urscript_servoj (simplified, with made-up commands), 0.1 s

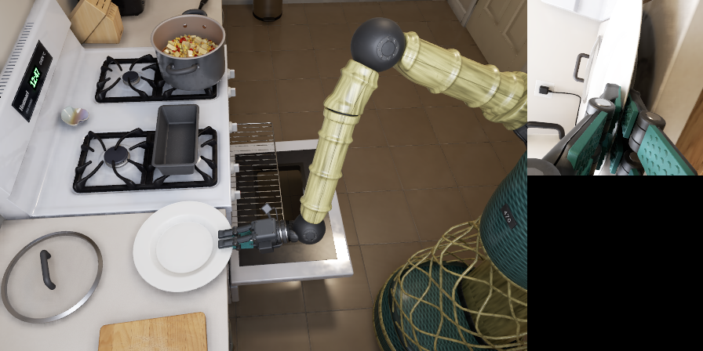R joints 116 8 28 104 13 68 58, 915 -45 643, 98 -1 -20, -20 0 -98, 4. Torso joints 638. Camera 866 452 1628, -6 -58 -81, -100 7 2
servoj([2.0264, 0.1384, 0.4931, 1.8153, 0.2206, 1.1795, 1.0101])
rq_move(246)
set_torso([0.638])

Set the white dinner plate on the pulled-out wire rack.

servoj([2.0405, 0.1399, 0.4935, 1.8355, 0.2010, 1.2248, 1.0182])
rq_move(255)
